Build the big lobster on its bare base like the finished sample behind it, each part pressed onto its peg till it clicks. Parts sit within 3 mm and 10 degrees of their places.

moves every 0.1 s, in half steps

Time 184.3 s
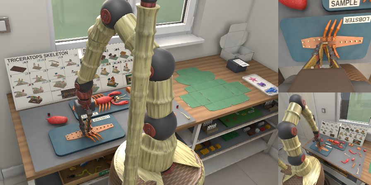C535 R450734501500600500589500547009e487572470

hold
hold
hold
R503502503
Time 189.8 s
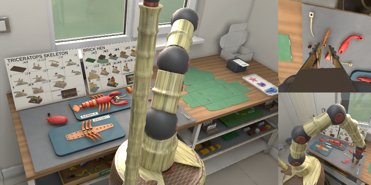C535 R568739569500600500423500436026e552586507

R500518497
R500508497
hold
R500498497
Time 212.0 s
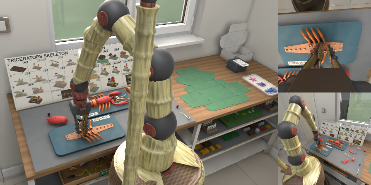C535 R446735500500600500412500453019e485573469

hold
hold
hold
hold
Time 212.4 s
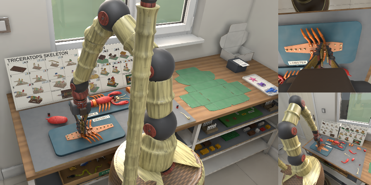C535 R446735500500600500412500453002e485573469

hold
hold
R503500497
R505506496
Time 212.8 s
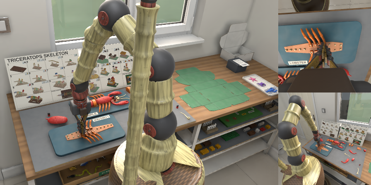C535 R446735500500600500412500453000e485573468

R506514495
R503516497
R503512500
hold
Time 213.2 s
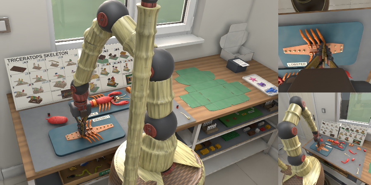C535 R446737499500600500412500453000e483574469

hold
R502492499
R504472499500500500520
R510446502500502500500
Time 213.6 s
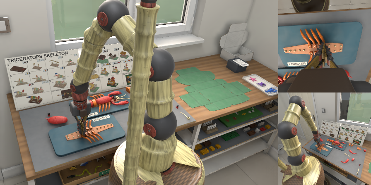C535 R446735499500600500412500453000e485573468

R522432507500508500500
R550448518500522500500
R576474532500538500500
R599492544499550498500
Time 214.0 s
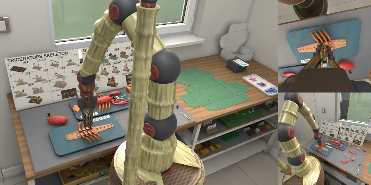C535 R455725503500600501405500468010e495566465

R611498549499558498500
R617500550500562500500
R618498548502564499500
R618498548500566497500
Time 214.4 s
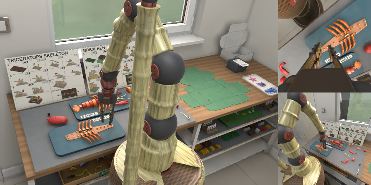C535 R480725513499600500401499512026e507564470

R618498548500566497500
R618498551500566497500
R618498551500566497500
R618500548502566496500
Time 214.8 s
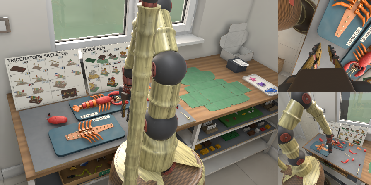C535 R505725523498600499418499558026e519564475

R618500548502564496500
R617498550500562497500
R616498548500560497500
R603502543502554496500
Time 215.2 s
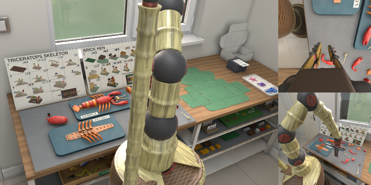C535 R530725534498600499453500588026e531566480

R587512536502546496500
R558534524500530497500
R530554511500516497500
R511552504
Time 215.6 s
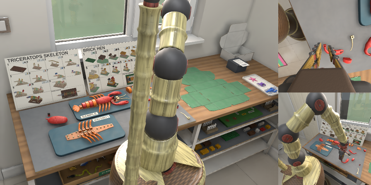C535 R543732539499600499475501597026e538572489

R502534499
R500512497
hold
R500498497
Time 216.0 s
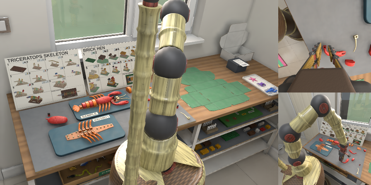C535 R543737539500600500476500597026e538574492

hold
hold
hold
R499496496
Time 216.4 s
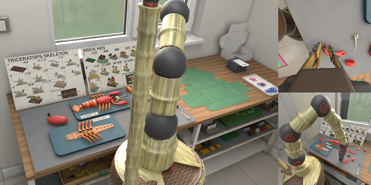C535 R543737539500600500476500597026e538575492

hold
hold
hold
R500514497
R500530497
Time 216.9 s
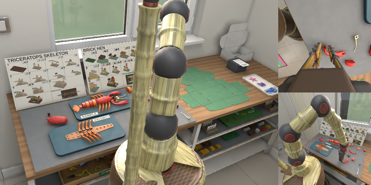C535 R543738539500600500476500597026e538575493

R500526497
R500510500
R500500497
hold
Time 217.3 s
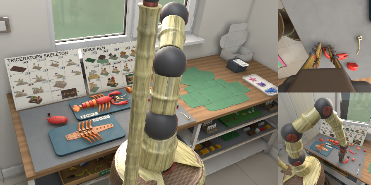C535 R543742539500600499476501597026e539578495

hold
R500498497500500500474
hold
hold
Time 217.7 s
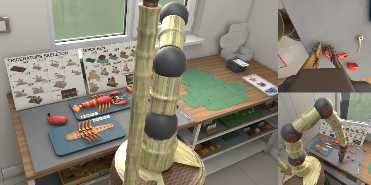C535 R543742539500600499476501597026e539578496

hold
hold
hold
hold
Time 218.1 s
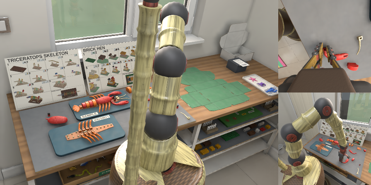C535 R543742539500600499476501597013e539578495

hold
hold
hold
R499478498
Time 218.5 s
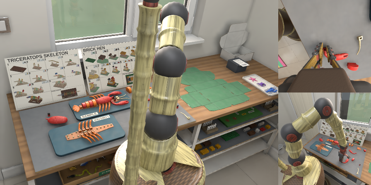C535 R543742539500600499476501597012e539578496

R499456498
R493432495502496499500
R480420489500490500500
R452430478500478500500
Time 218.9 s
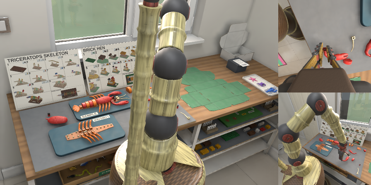C535 R541730538500600500472500596012e536570486

R422452467500464500500
R395476458498450501500
R381490454498440501500
R376498451498436501500
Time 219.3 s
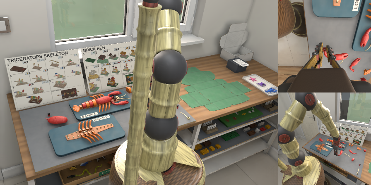C535 R520723531501600500441500581012e526564477

R376500448498436504500
R376498448498436504500
R376498448500434503500
R376498448500434503500
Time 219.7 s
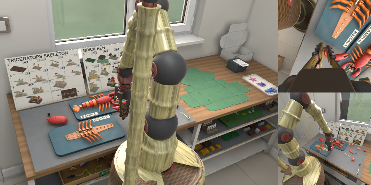C535 R494724521502600501411501545012e514564472

R376500448498436504500
R376498448497436503500
R376498451497436503500
R376498451497438503500
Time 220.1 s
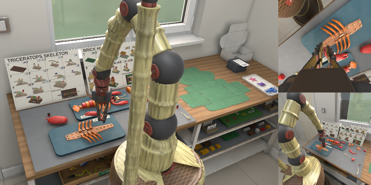C535 R467723511502600501400502499012e501565468

R379500451498442504500
R391498454498448504500
R409498462498458504500
R441500477497472503500
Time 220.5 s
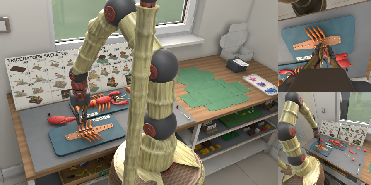C535 R443724502501600501408501461012e489568465

R471506488498486501500
R490526495500494503500
R497544500
R503544500
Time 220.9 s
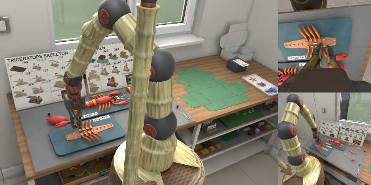C535 R439729501500600500411500455012e484572467

R503530500
R502512499
hold
R503496500
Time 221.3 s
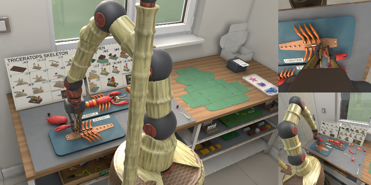C535 R439734501500600500411500455012e482574468

hold
hold
hold
R503496500
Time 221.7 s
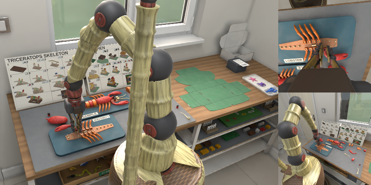C535 R439734501500600500411500455012e482574468

R504496502
hold
hold
hold
R503502500
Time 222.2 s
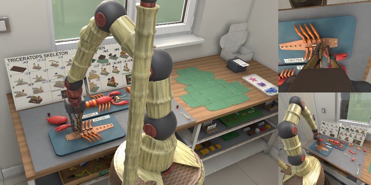C535 R439734501500600500411500455012e482574468

R503506500
R503506500
R502504499
R502504499
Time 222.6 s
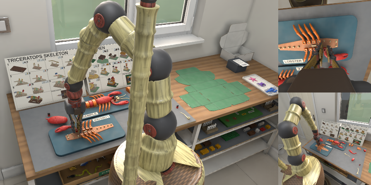C535 R439736501500600500411500455012e481575469

R503502500
R503500500
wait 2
R503498500500500500510
R503498500500500500507
hold
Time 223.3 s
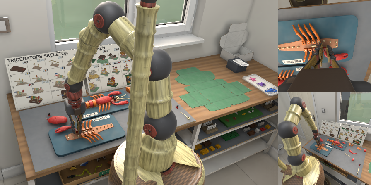C535 R439736501500600500411500455012e481576470

hold
hold
hold
hold
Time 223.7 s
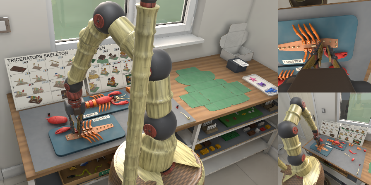C535 R439736501500600500411500455018e481576469

hold
R503494500
R503488500
R503486500500500500481
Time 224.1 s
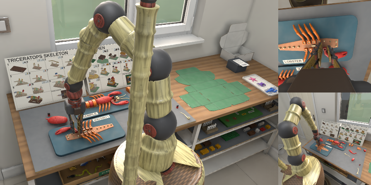C535 R439735501500600500411500455019e481575469

hold
R502494499
hold
hold
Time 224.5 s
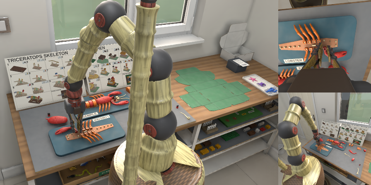C535 R439734501500600500411500455013e481575469

hold
hold
hold
R503502503
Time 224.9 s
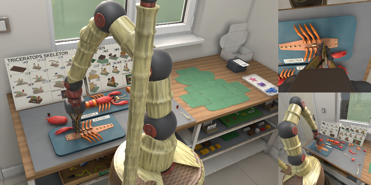C535 R439734501500600500411500455000e482575469

R501508504
R501514504
R501516502
R503512500
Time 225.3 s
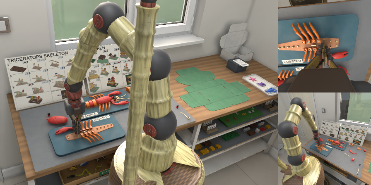C535 R439737502500600500411500455000e480577470

hold
hold
R503492500
R504472502500500500520
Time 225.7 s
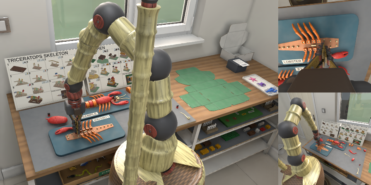C535 R439737502500600500411500455000e480577470

R507444505500504500500
R515432508500512500500
R531448526500530500500
R546474545500548500500
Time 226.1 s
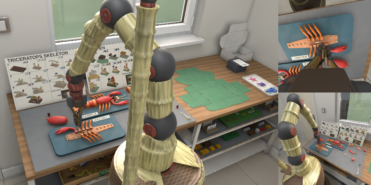C535 R442725505500600500406500465001e488570467

R559492560500564500500
R567496569500572500500
R571498570500574500500
R573496569500576500500
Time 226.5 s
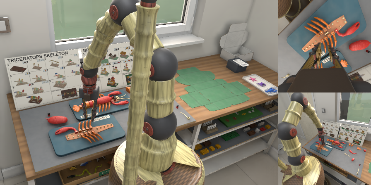C535 R455725519499600500401500516026e495569473

R573496569502576499500
R571496570502576499500
R570498569502574499500
R570498569502574499500
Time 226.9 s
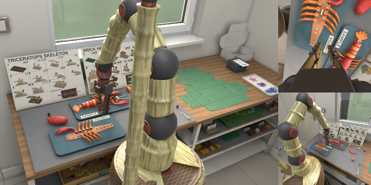C535 R471725533499600499425500567026e502570481

R571498570500574497500
R571498570500574497500
R571498570502572499500
R570496569502572499500
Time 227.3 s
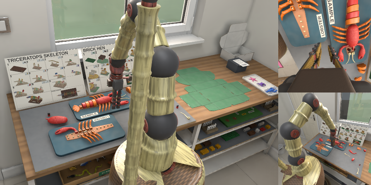C535 R486725548499600499472501596026e510572489

R570496569502572499500
R570498569502570499500
R570498569502568499500
R569496567502568499500
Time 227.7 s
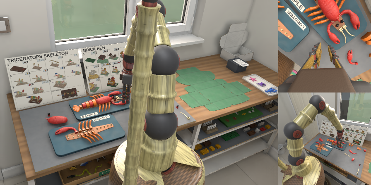C535 R502725563499600499524501597026e517576497

R569496567500568497500
R569496567500568497500
R567496569503566497500
R567496566502566499500
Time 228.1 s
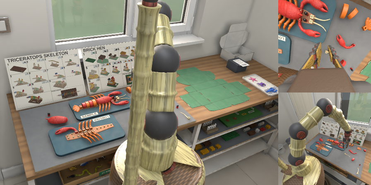C535 R517725579500600499569501573026e525581505

R567496566502566499500
R569496567502564499500
R569498567502562499500
R567496566502562499500
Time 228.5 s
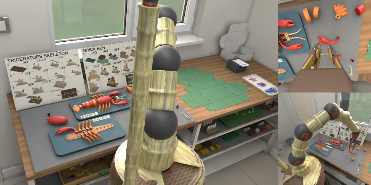C535 R532725594499600499595501532026e532588513

R560500557502556499500
R550508549502546499500
R533534529502530499500
R517554514502516499500
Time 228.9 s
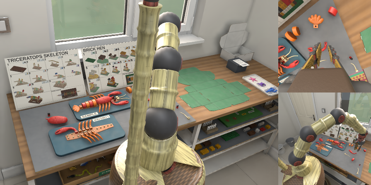C535 R543729604500600499600500498026e538596520

R504550502
R499530498
R500510497
hold
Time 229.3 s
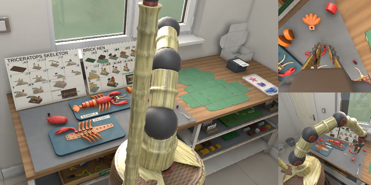C535 R544737605500600499600500495026e538601523

R500496497
hold
hold
hold
R499494496
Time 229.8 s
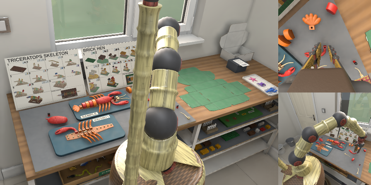C535 R544737605500600499600500495026e538601523

hold
hold
hold
R500504497
R502512496
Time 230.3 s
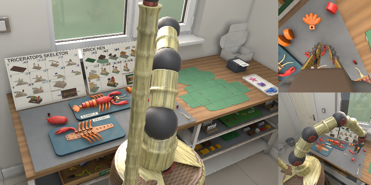C535 R544737605500600499600500495026e538601523

R502516496
R503516497
R500512497
R499508496
